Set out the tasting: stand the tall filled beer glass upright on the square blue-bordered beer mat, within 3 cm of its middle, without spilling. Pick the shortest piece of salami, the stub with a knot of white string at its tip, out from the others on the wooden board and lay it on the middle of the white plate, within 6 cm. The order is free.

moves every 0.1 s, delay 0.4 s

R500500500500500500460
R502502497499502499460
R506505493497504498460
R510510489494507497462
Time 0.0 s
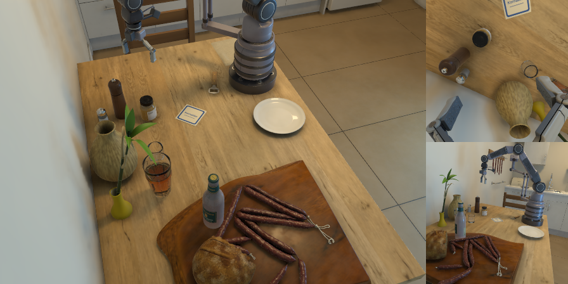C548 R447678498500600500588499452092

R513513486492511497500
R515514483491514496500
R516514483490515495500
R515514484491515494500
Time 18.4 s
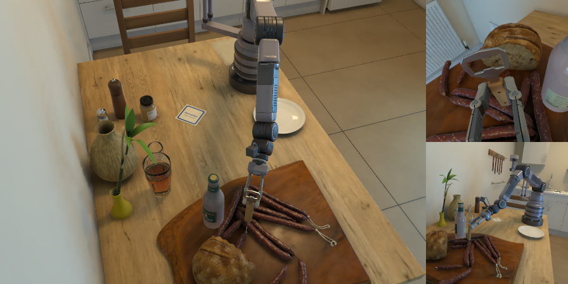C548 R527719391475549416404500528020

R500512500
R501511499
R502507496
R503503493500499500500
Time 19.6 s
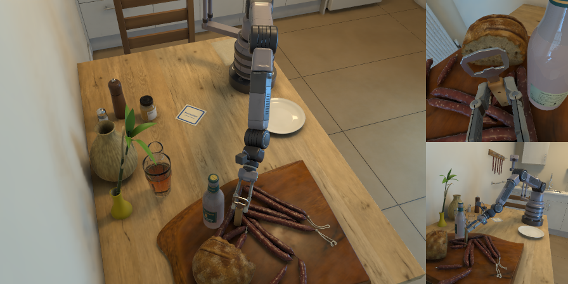C548 R522726391473550418405500532020

R534489500502495499500
R532490499502496499500
R519495499
R507498499500499500500
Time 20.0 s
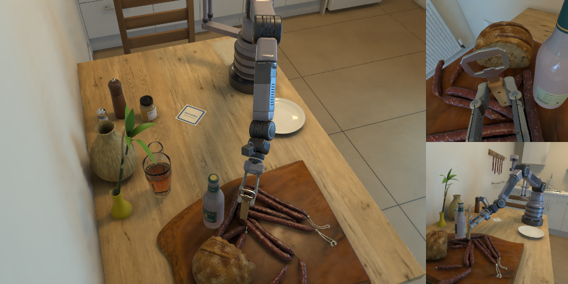C548 R530719392476551418404500528020

hold
hold
R497500507503501500500
R494500515507503500500
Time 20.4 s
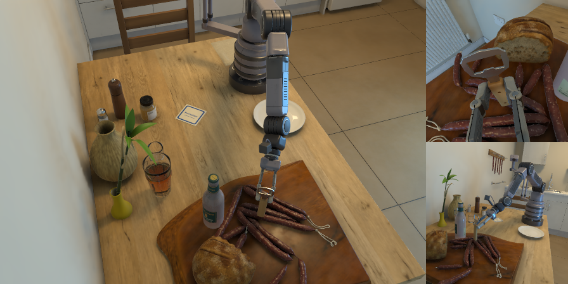C548 R539716391479553418403500525020

R492500525511504500500
R491500534515504500500
R494498541517503498500
R497496546517502496500
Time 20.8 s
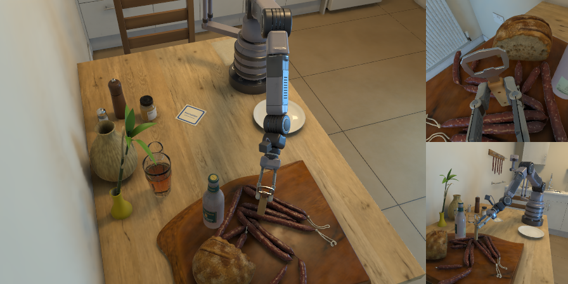C548 R538716393479555419403500525020

R498495549516501494500
R496494550515501494500
R483496545513501498500
R468501540510501502500
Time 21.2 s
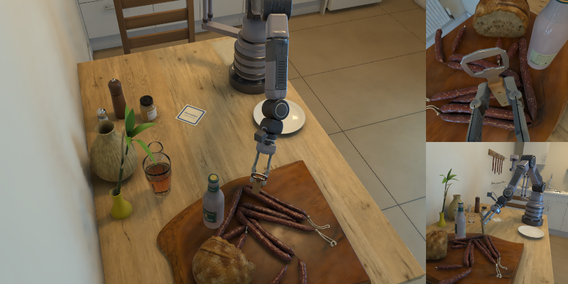C548 R536715409477572435405496530020

R459504537509501505500
R458505536509501506500
R460507537510501506500
R462509539510501505500
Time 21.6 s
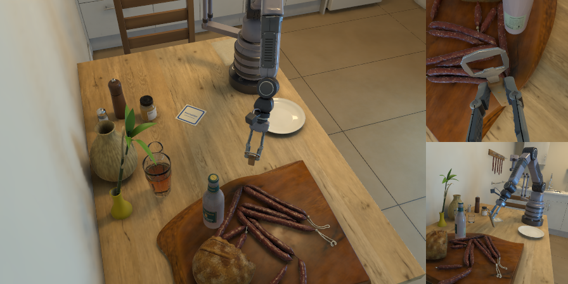C548 R531713429480585451405495530020

R465510541511500504500
R468511543512500503500
R472512545512501503500
R475514546512500502500
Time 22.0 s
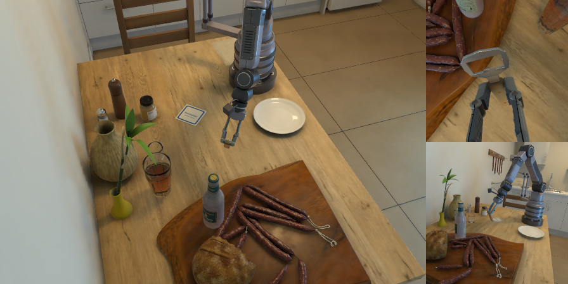C548 R514716446473589464406484530020

R478515547513500501500
R481516549513500500500
R485517550513500499500
R489517551514499498500
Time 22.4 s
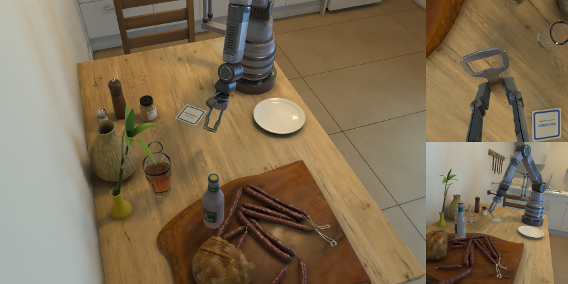C548 R501720465469593480407475527020

R493517552515499497500
R496517552514500496500
R499516552514499495500
R502514553514499494500
